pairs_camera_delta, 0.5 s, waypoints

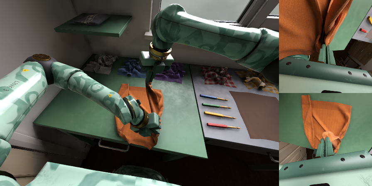R 42 -58 428, -17 58 79, 96 -7 26, 3. L 75 171 436, 56 57 61, 83 -33 -45, 2. Base. Head 8 52. Camera 1267, 0 -61 -79

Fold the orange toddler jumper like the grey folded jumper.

R: position x=-58 y=+8 z=+24 rotation rx=-0.4 ry=-0.7 rz=+8.2 grip=+3 | L: position x=-15 y=+2 z=+6 rotation rx=-5.0 ry=-1.1 rz=-7.2 grip=-2 | base forward=+0 left=+0 turn_left=+0.0 | head pan=+0.0 tilt=-0.1
